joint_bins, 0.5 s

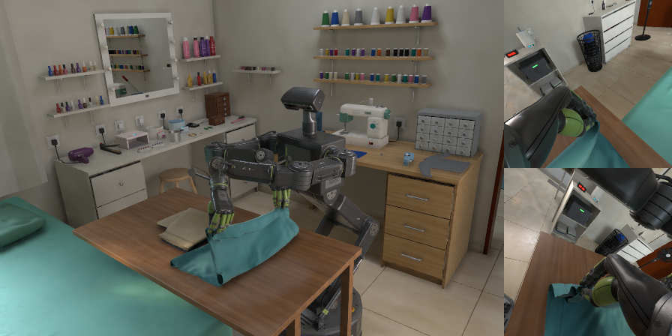R joints 90 19 -83 129 -114 58 -141, 286 110 934, 4 15 -99, 22 96 16, 0, tips 14 36 125, 23 50 126, 6 52 126, -13 47 122, -27 49 109. L joints 97 13 -83 52 48 -101 120, 688 189 999, 36 -6 -93, -15 -99 0, 0, tips 13 -41 124, 23 -50 126, 3 -51 126, -12 -47 122, -28 -49 110. Torso joints 325. Base. Camera 1291 1233 1644, -57 -75 -34, -79 62 -5

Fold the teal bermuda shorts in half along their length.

127 129 128 129 127 127 128 0 128 128 128 128 128 128 128 128 128 128 128 128 128 128 128 128 126 128 126 128 128 128 0 128 128 128 128 128 128 128 128 128 128 128 128 128 128 128 128 128 128 128
